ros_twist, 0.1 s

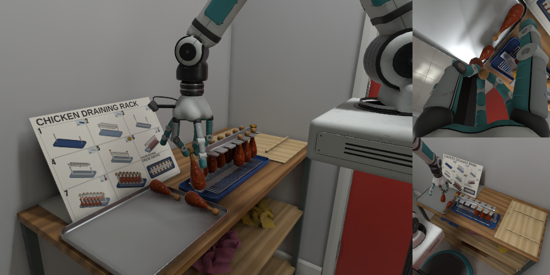R 470 188 965, 0 0 -100, -28 -96 0, 15, tips 0 -16 146, 97 -32 142, 11 14 147, -8 10 146, -94 -31 143. Base. Camera 0 747 1234, 57 -76 -30, -79 -61 2

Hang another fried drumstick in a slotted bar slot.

twist: {linear: {x: -0.099, y: -0.229, z: 0.035}, angular: {x: 0.03, y: -0.02, z: -0.53}}
gripper: {position: 0.000}
thumb: {thumb_x: 0.000, thumb_y: 0.000, thumb_z: 0.000}
index: {index_x: 0.000, index_y: 0.000, index_z: 0.000}
middle: {middle_x: 0.000, middle_y: 0.000, middle_z: 0.000}
ring: {ring_x: 0.000, ring_y: 0.000, ring_z: 0.000}
little: {little_x: 0.000, little_y: 0.000, little_z: 0.000}
cmd_vel: {linear: {x: 0.000, y: 0.000}, angular: {z: 0.00}}
